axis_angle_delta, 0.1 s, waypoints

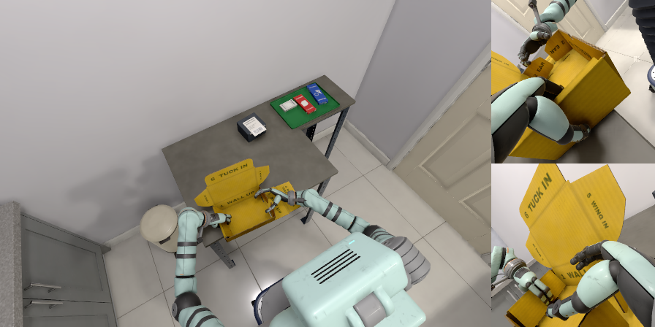R 476 -58 891, -9 99 -8, 99 10 10, 66, tips 12 -1 104, 18 78 105, 4 78 105. L 499 130 826, 0 -5 -100, 8 100 -5, 29, tips 13 -21 104, 17 -62 105, 3 -63 105. Base. Camera 132 133 1852, 49 -20 -85, -48 -88 -7

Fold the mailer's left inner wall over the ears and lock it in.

right position: 0.0 0.0 0.0; rotation: -0.34 -0.94 -0.03 0.5; gripper: 6.6; thumb: 0.0 0.0 0.0; index: 0.0 0.0 0.0; middle: 0.0 0.0 0.0
left position: 0.0 0.2 -0.5; rotation: 1.00 -0.03 0.00 1.4; gripper: 1.8; thumb: 0.0 -0.7 -0.1; index: 0.0 0.6 -0.1; middle: 0.0 0.5 0.0
base: -0.1 0.1 0.1
